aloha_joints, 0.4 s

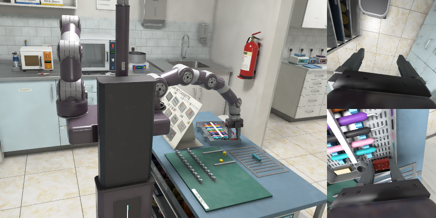R joints 83 73 18 40 -12 48 116, 92 -736 37, -15 -5 -99, -18 -98 8, 43. L joints -7 15 28 110 0 27 7, 386 148 199, 0 0 -100, 0 100 0, 94. Torso joints 828. Base. Camera -1125 254 776, 86 -36 -36, -36 -93 7
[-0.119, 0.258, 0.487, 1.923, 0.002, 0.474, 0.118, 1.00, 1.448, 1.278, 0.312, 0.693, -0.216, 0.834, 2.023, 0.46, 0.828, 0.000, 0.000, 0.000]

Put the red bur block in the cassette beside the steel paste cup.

[-0.120, 0.258, 0.487, 1.923, 0.001, 0.474, 0.119, 1.00, 1.451, 1.299, 0.295, 0.680, -0.202, 0.864, 2.006, 0.35, 0.828, 0.000, 0.000, 0.000]
